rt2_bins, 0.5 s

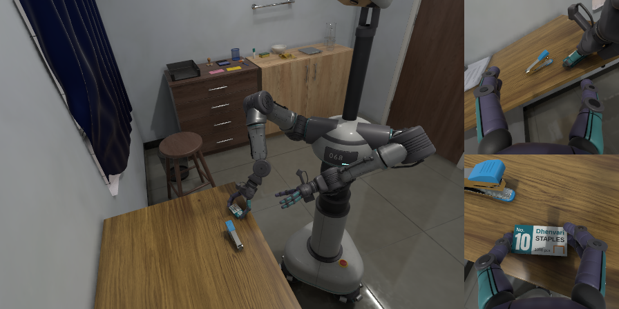R 413 -285 865, 64 -34 -69, -39 -92 8, 55, tips 0 -36 96, 8 28 97, -8 31 96. L 390 -134 951, 58 -78 -24, -77 -43 -48, 83, tips 0 50 96, 8 -49 97, -8 -49 97. Camera 944 37 1541, -70 -41 -58, -45 89 -9

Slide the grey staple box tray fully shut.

0 159 88 129 128 128 117 98 128 128 128 128 122 128 128 128 128 128 128 128 128 128 128 0 128 128 128 128 128 128 128 128 128
